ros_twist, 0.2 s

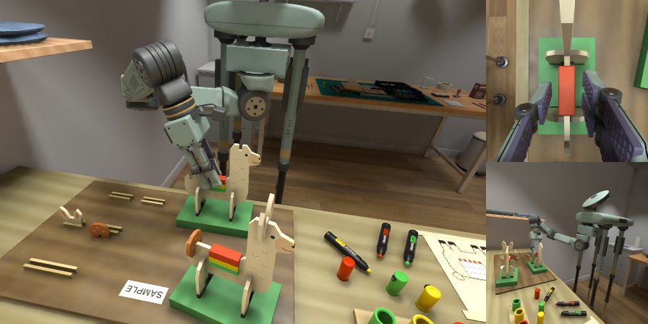R 637 -7 940, -2 39 -92, 100 6 0, 33. Base. Camera 1071 147 1251, -84 -17 -51, -22 97 5

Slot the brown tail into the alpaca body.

twist: {linear: {x: 0.020, y: -0.030, z: 0.121}, angular: {x: -0.07, y: -0.03, z: 0.02}}
gripper: {position: 0.033}
cmd_vel: {linear: {x: 0.000, y: 0.000}, angular: {z: 0.00}}
